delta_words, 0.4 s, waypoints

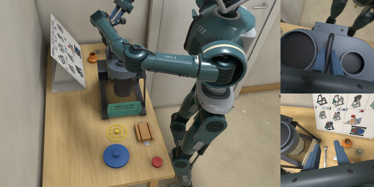R -102 758 1316, -56 69 -45, -62 0 78, 32. L -40 764 1024, 49 87 10, 19 0 -98, 12. Base. Camera 1084, 5 72 70, 100 -6 0

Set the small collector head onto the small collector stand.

R right 2 near 1 tipaway 0 L near 2 tipaway 0 close 12 B500500500
